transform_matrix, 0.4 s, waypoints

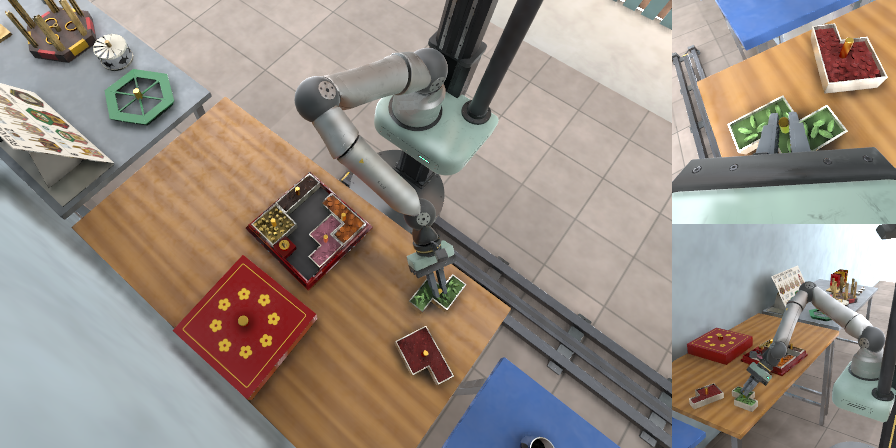R 451 383 48, 32 67 -67, 90 -44 0, 12. Base. Camera 835 353 1141, -30 -25 -92, -65 76 0
matrix: 0.293 0.900 0.323 0.451 0.603 -0.436 0.668 0.383 0.742 -0.001 -0.670 0.048; gripper: 0.012
base: 0.000 0.000 0.000

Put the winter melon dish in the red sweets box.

matrix: 0.315 0.883 0.348 0.454 0.591 -0.469 0.656 0.376 0.742 -0.001 -0.670 0.066; gripper: 0.000
